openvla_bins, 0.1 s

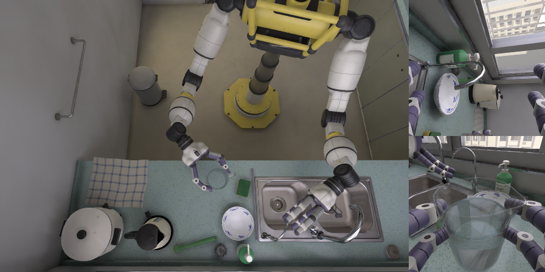R 67 234 1225, 65 76 0, -75 64 -19, 104, tips 29 -66 234, 29 63 234, -29 61 234, -29 -64 234. L 412 410 1074, -74 67 4, -29 -27 -92, 202, tips 29 117 235, 29 -117 235, -29 -117 235, -29 117 235. Camera 1389, -1 -29 -96

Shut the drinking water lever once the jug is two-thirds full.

117 127 131 129 128 128 112 128 128 128 128 128 128 128 128 128 128 128 128 128 128 128 128 128 128 255 128 128 128 128 128 128 128 128 128 128 128 128
